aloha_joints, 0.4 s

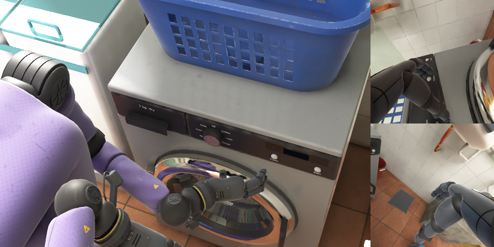R joints 109 -2 -93 112 64 -98 113, 406 77 956, 0 0 -100, 100 0 0, 83, tips 17 -11 104, 26 92 107, 7 92 107. L joints 1 12 -14 107 -68 -74 18, 441 401 740, -2 91 -41, -96 -13 -24, 83, tips 17 11 104, 26 -92 107, 7 -92 107. Torso joints 262. Camera 660 -157 1784, -32 50 -80, 91 40 -11
[0.018, 0.216, -0.252, 1.870, -1.187, -1.291, 0.308, 1.00, 0.017, 0.011, 0.104, 0.026, -0.092, 0.107, 0.007, -0.092, 0.107, 1.910, -0.033, -1.624, 1.953, 1.114, -1.712, 1.965, 1.00, 0.017, -0.011, 0.104, 0.026, 0.092, 0.107, 0.007, 0.092, 0.107, 0.262]

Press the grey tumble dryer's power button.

[0.175, 0.222, -0.364, 1.623, -1.336, -1.506, 0.366, 1.00, 0.017, 0.011, 0.104, 0.026, -0.092, 0.107, 0.007, -0.092, 0.107, 1.909, -0.033, -1.625, 1.953, 1.114, -1.712, 1.966, 1.00, 0.017, -0.011, 0.104, 0.026, 0.092, 0.107, 0.007, 0.092, 0.107, 0.262]
